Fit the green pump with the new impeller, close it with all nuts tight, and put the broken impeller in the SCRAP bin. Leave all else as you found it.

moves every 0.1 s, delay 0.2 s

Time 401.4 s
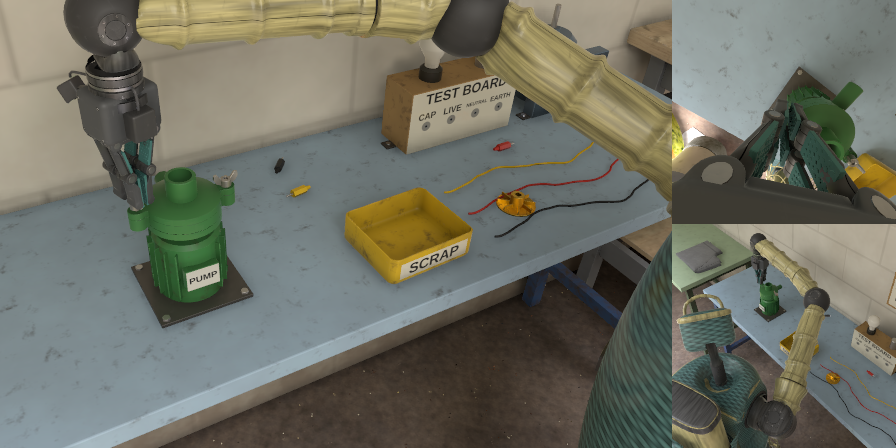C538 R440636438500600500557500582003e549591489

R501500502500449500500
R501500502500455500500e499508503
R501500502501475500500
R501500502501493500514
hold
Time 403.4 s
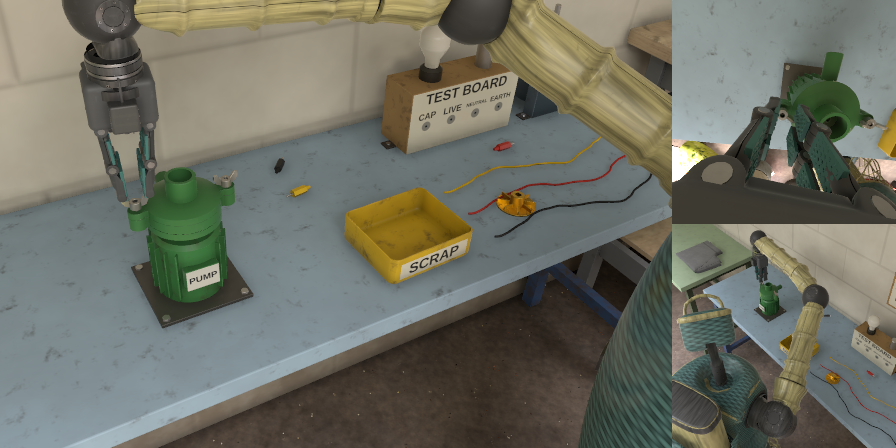C538 R440632439500600500596500527020e551585487

R500500500500552500500e504489495
R500499500500551501500
R500500499500551500500e504489494
R500499499500552500500
R500500500500553500500e504488492
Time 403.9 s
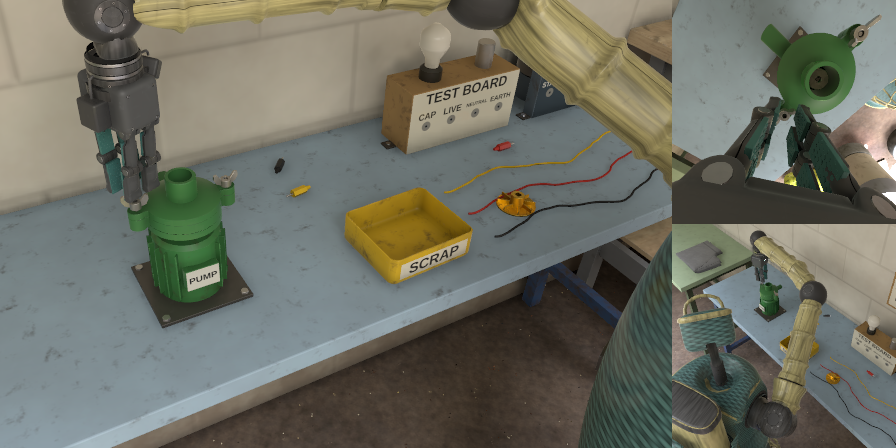C538 R440632439500600500576500435020e553579484

R501499500500554500500
R501500500499554500500e504487491
R500499499500553500500
R500500499500553500500e504487489
R500499499500554500500
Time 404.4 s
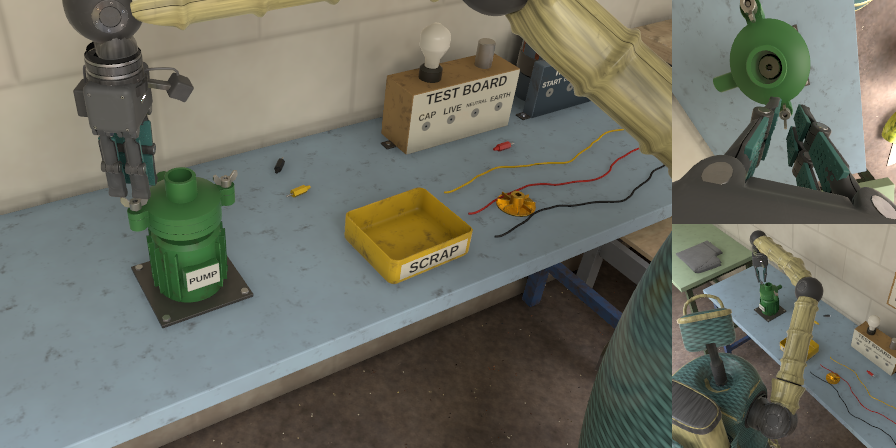C538 R440632439500600500484500401020e554572479

R500500500500554500500e504487487
R500499500500553500500
R500500500500553501500e504487485
R500499500500554500500
R500499499499555500500e504487482
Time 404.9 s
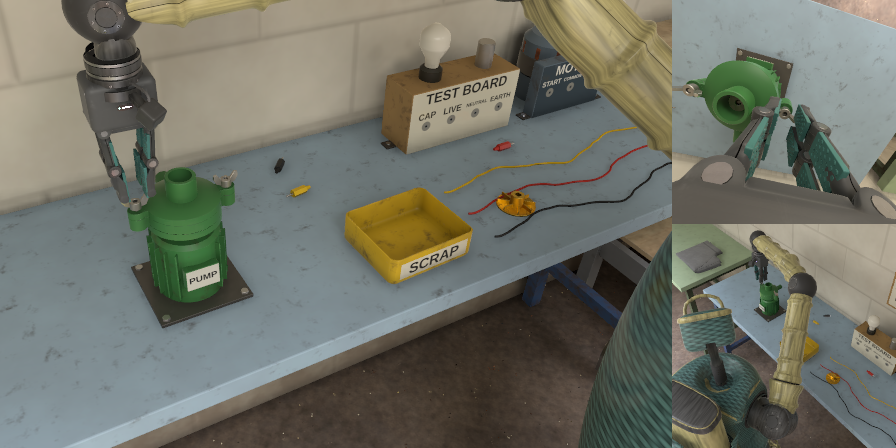C538 R440632439500600500408500462020e556564471

R500499499500556500500
R501500499500557500500e503487479
R500500499500557500500
R500500500500556500500e503489477
R500503500500545500500
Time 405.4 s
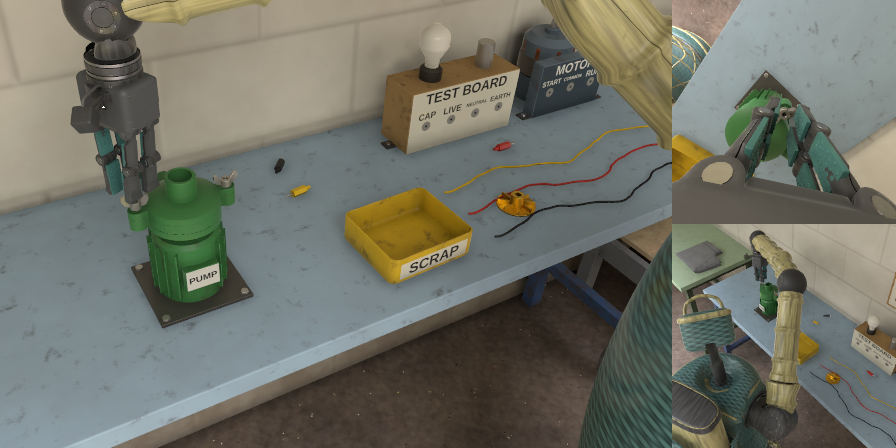C538 R440632438500600500422500562020e558557460

R500510500500526500500
R500512500500511500500
R500506500500504500500
hold
hold
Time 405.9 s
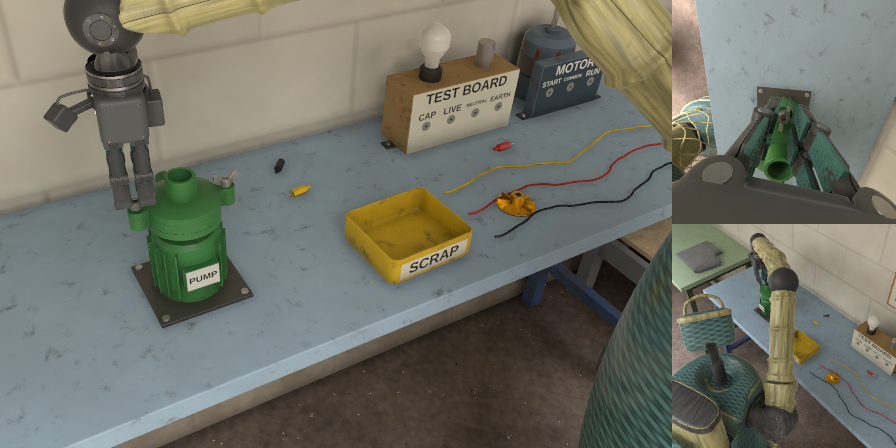C538 R440636439500600500468500595020e558554452

hold
R500501500500499500480
R500501500500495500500
R500500500501475500500e499505513
R500500500501454500500
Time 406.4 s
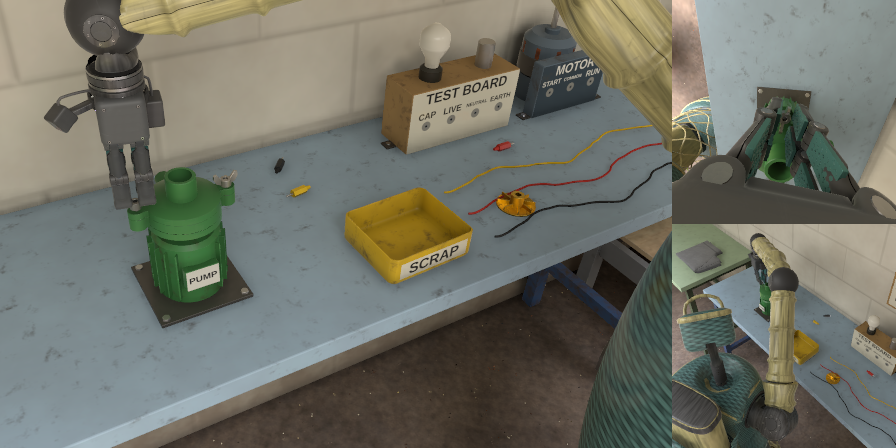C538 R440636439500600500467500594006e558554452

R500500500500445500500e498511526
R500500500500443500500
R500500500500443499500e497514524
R500500500500444499500
R500500500500445500500e497515521
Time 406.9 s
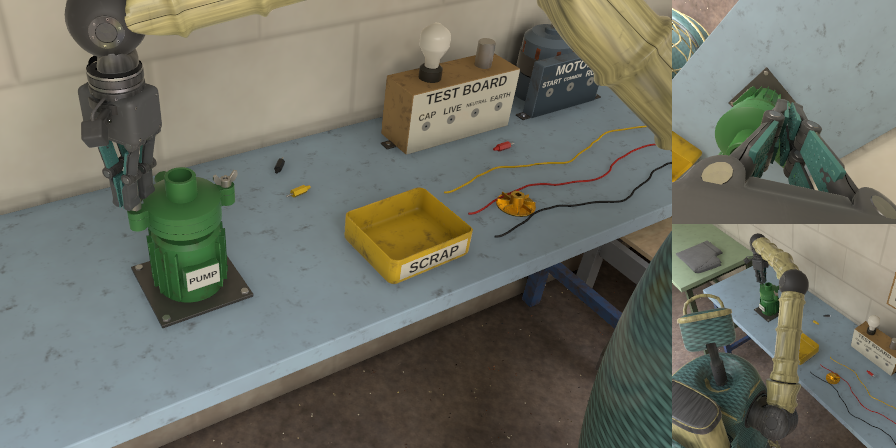C538 R440636439500600501406499533003e557558462

R501500500500445500500
R501500501500445500500e496515518
R501500501500446500500
R501500501500447500500e496515515
R501500501501447500500
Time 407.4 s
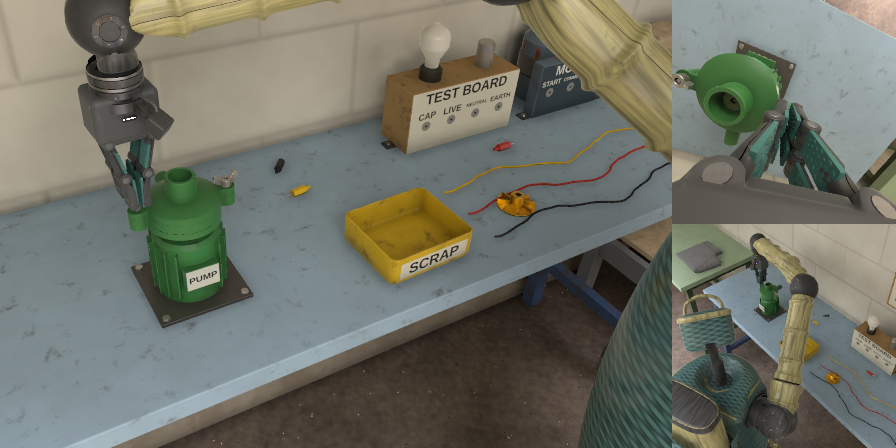C538 R440636438500600500424500435003e556566473

R501500501500447500500e496515514
R501500501500447500500
R501500501500446500500e496515512
R501500501501446500500
R501500502500447500500e497515511
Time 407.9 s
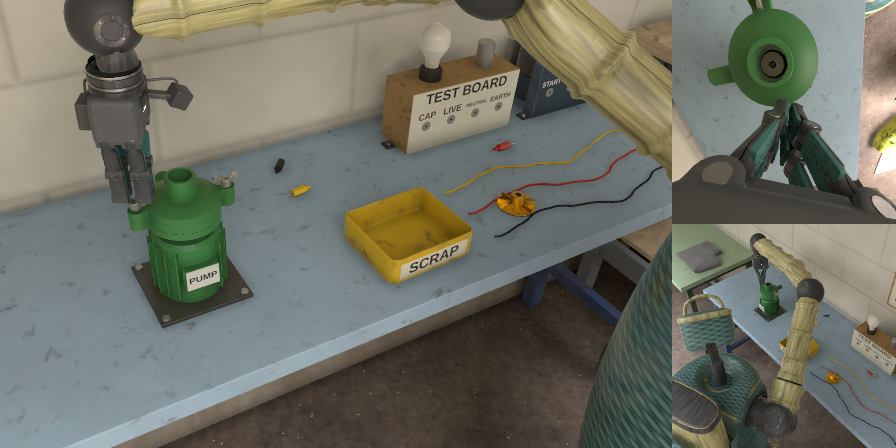C538 R440636438500600500515500401003e554574480

R501500502500447500500
R501500502500447500500e496514509
R501500502500447500500
R501500502500448500500e496513507
R501500502501449500500
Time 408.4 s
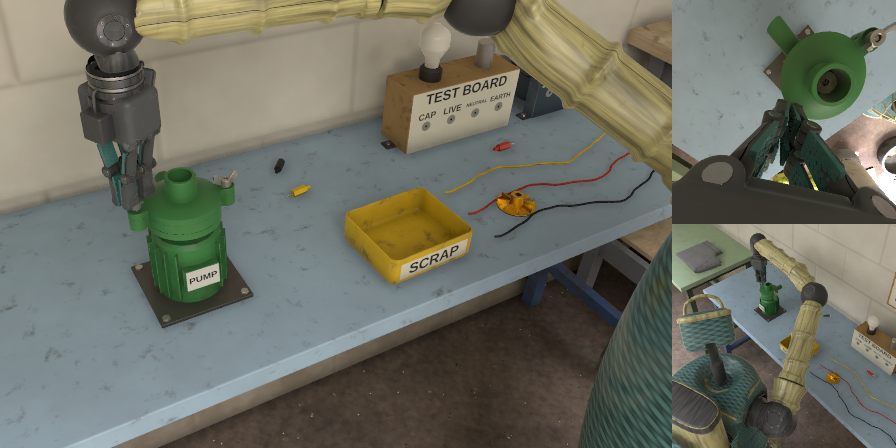C538 R440636438500600500592500461003e552581485

R501500502501449500500e497512506
R500500502500450500500
R500500502501449500500e497511504
R500500502501449500500e496515505
R500500503500449500500e496517506
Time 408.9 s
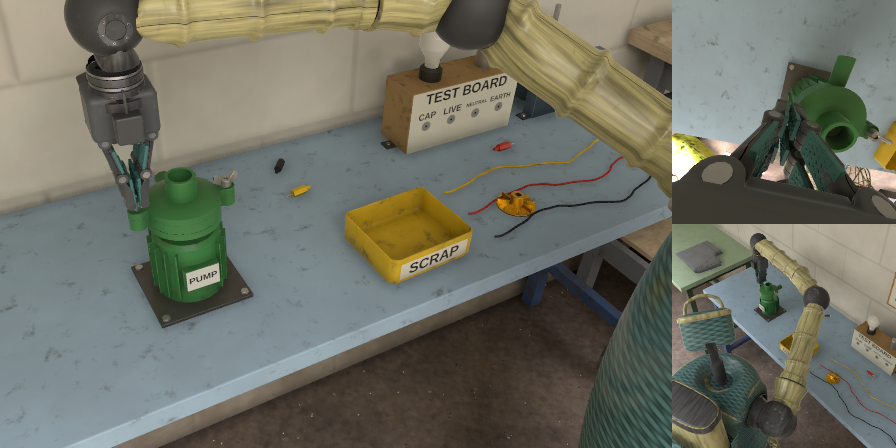C538 R440636438500600500584500554003e550588488

R500500503500449500500
R500500503501449500500e498510503
R500500502501450500500
R500500502500456500500e499509503
R500500502500475500500
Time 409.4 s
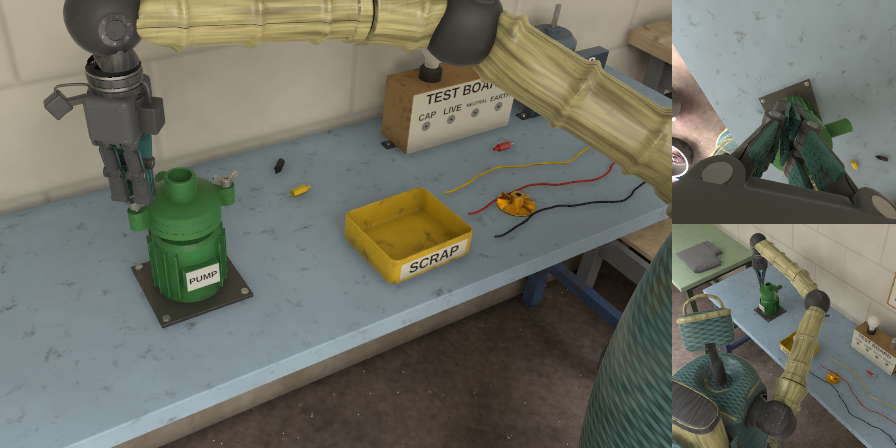C538 R440636438500600500503500600003e548595490

R500500502500492500514
hold
hold
hold
R501498499500503500500
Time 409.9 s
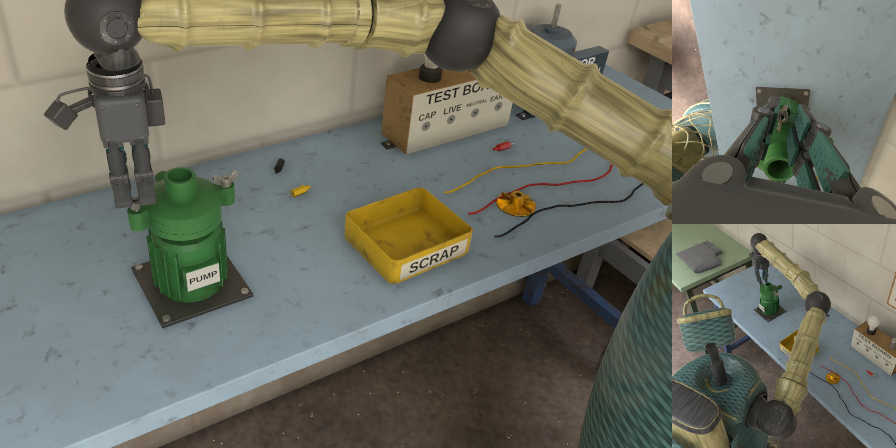C538 R440636439500600500471500596020e548597491

R501491500500510500500
R500487500500522500500e504483494
R500491498500537500500e510463488
R500496498500549500500e514452483
R501498500500553500500
